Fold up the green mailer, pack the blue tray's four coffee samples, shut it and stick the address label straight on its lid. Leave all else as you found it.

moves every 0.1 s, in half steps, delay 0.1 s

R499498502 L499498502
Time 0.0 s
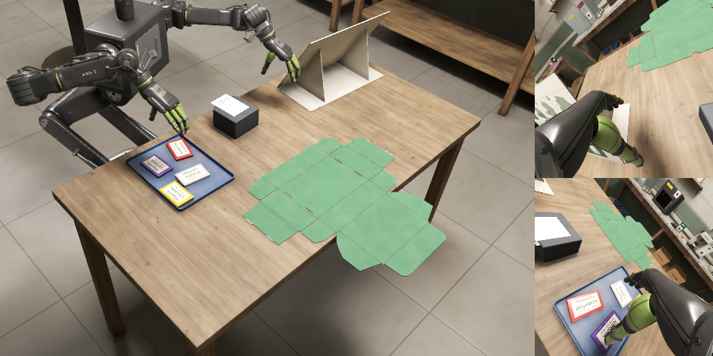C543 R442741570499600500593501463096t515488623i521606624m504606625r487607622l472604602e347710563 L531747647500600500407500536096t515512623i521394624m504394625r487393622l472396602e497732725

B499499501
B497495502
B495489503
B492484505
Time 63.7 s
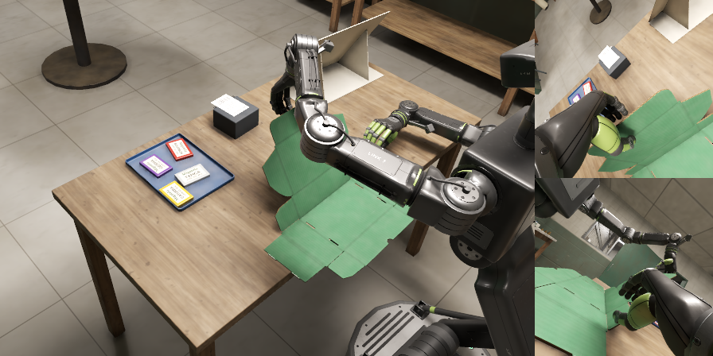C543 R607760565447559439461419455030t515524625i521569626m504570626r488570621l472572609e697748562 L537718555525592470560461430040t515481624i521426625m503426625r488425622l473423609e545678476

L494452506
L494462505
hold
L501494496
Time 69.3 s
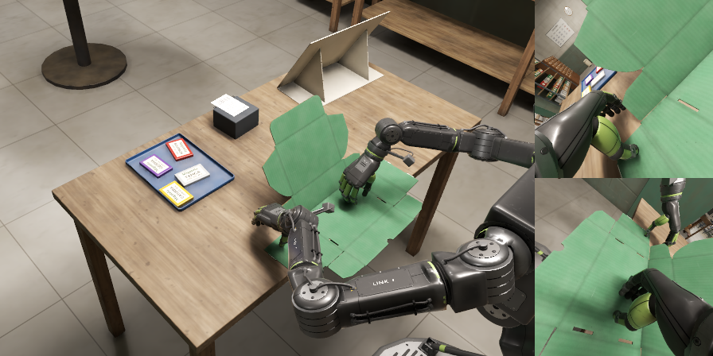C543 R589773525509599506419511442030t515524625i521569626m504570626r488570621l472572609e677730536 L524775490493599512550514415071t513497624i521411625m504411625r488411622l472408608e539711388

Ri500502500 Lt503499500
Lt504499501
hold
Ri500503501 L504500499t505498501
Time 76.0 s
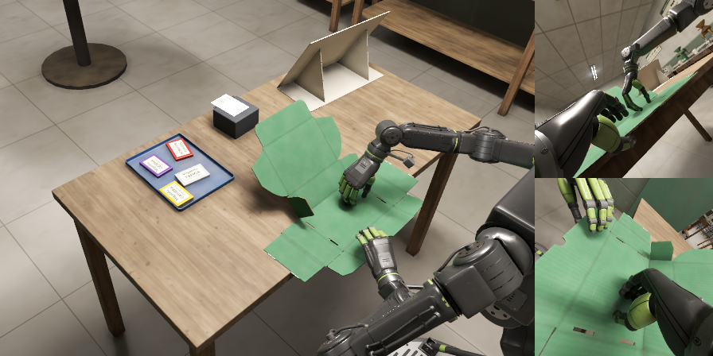C543 R589773525508600506419510442031t515524625i521570625m504569625r488570621l472572609e677730536 L591773478486562577511578439038t515481625i521429626m504428626r488427622l472426609e552733374

L485452521484500497500t501494499
L479458527484502497500t501492499
L476464530486502498500t501490499
L472472535486500498500t501488499e476470528
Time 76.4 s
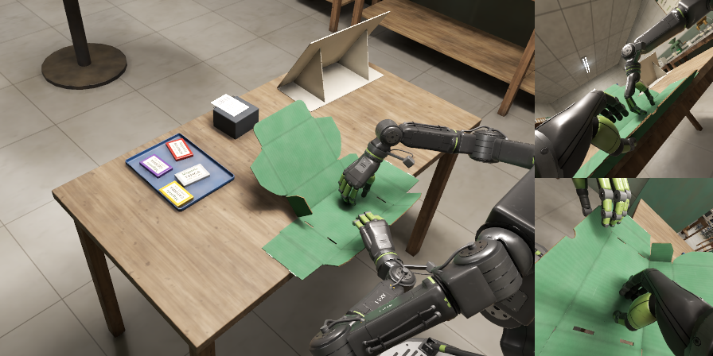C543 R589773525507600506419509442031t515524625i520570625m504570625r488570621l472572609e677730536 L588764482487571570513571430042t515486625i521429626m504428626r488427622l472426609e548728375

L469482538486500498500t501486499e477470535
Ri501508501 L466492542486500498500t501485498e480474536
Ri502505501 L467502540486500498500t501485498e483478533
Ri502504501 L467510540486500498500t501487498e487482534
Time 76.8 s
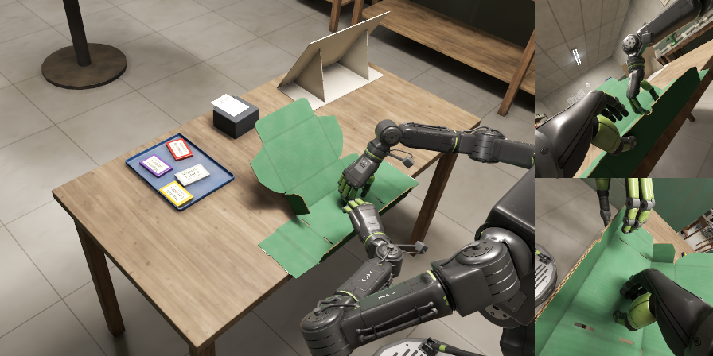C543 R589773525507600506419509443032t515524625i520573626m504570625r488570621l472572609e677731536 L582760489489577563514564424039t515483625i521429626m504428626r488427622l472426609e543721381

Ri502503501 L467518538488498498500t501489498e490486532
L468526534490498499500
Ri502502500 L475524526492500500500
Ri502501500 L486514512t499495499
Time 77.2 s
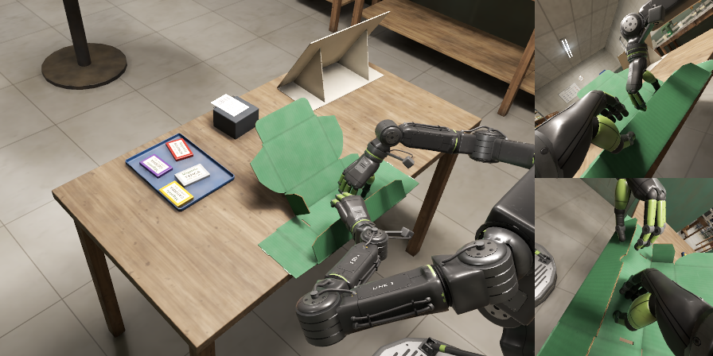C543 R589773525507600506419509443032t515524625i521573626m504570625r488570621l472572609e677730536 L574764497490584554515555418031t517474624i521429626m504428626r488427622l472426609e541718388

Ri502500500 Lt498497500
Lt497499500
Ri501499500 Lt496500500
Ri500498500 Lt496501500
Lt495502500
Ri500498500 Lt495503501
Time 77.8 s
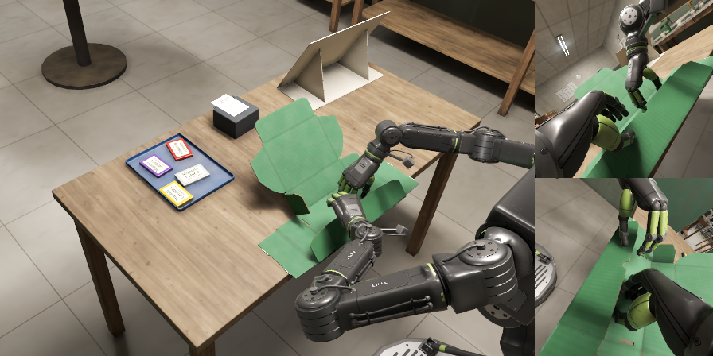C543 R589773525507600506419509443032t515524625i522572626m504570625r488570621l472572609e677730536 L573765498491585553515553417029t517473624i521429626m504428626r488427622l472426609e541718389

Ri500497500 Lt495504501
Lt494505501
Ri501496500 Lt494505500
Lt494506500
Ri501496500 L503500490502498501500t494506500
Ri500496500 L518486476508498502500t494506501
Ri500496500 L530480463513498504500t496505501
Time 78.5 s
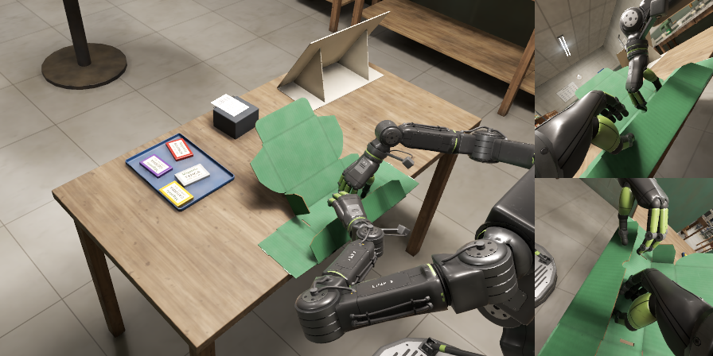C543 R588773524507600505419509442031t515524625i522571626m504570625r488570621l472572609e677730536 L574764497491584554515555418034t513477624i521429626m504428626r488427622l472426609e541718389

Ri500496500 L537482457515500505500
L539492456516500503500t499501500e514520462
Ri500496499 L542502454518498503500t500500499e517526466
L541512456518498503500t502498500
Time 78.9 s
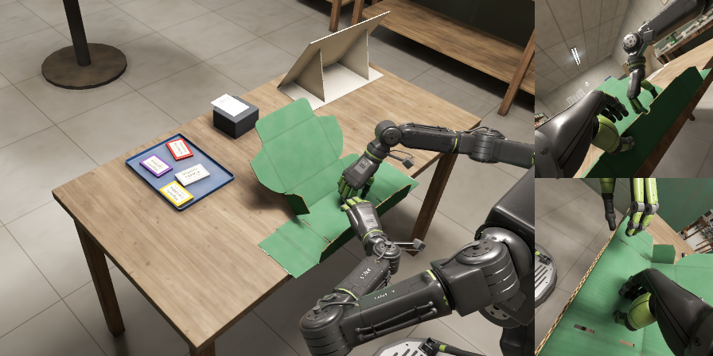C543 R588773524507600505419509442031t515524625i521569626m504570625r488570621l472572609e677731536 L582760489489577563514564425038t511482625i521429626m504428626r488427622l472426609e544721381

L540522458518500503500t504497500
L530522470514500502500
L515512486
Ri500499500
